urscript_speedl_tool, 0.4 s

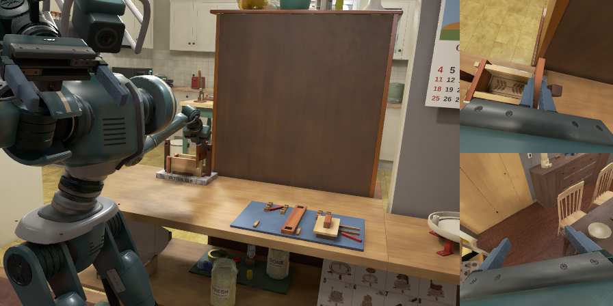R -197 53 520, 63 50 -59, -69 2 -72, 110. L -106 366 1720, 21 77 61, 95 0 -33, 11. Base. Camera 1324, 1 22 98, 100 -5 0

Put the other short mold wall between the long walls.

speedl(in_tool([0.000, 0.000, 0.000, 0.00, 0.00, 0.00]), a=5) # right
rq_move(0) # right
speedl(in_tool([-0.016, 0.000, 0.019, 0.00, 0.00, 0.00]), a=5) # left
rq_move(254) # left
set_base([0.000, 0.000, 0.000])
